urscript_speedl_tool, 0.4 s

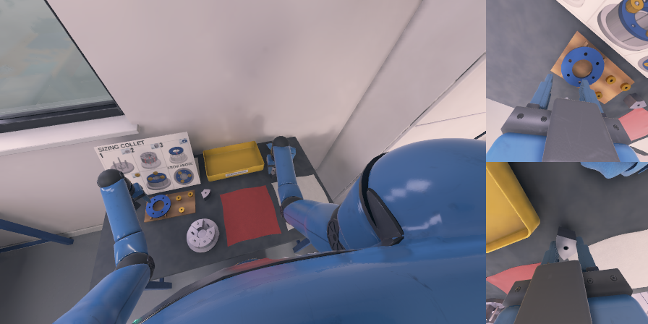R 172 825 531, 0 100 0, 100 0 7, 37. L -463 760 310, 0 100 1, 80 0 59, 54. Base. Camera 876, 0 81 58, 100 0 0

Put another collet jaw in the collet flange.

speedl(in_tool([-0.034, -0.046, -0.167, 0.00, 0.00, 0.02]), a=5) # right
rq_move(183) # right
speedl(in_tool([0.000, 0.000, 0.000, 0.00, 0.00, 0.00]), a=5) # left
rq_move(109) # left
set_base([0.000, 0.000, 0.000])
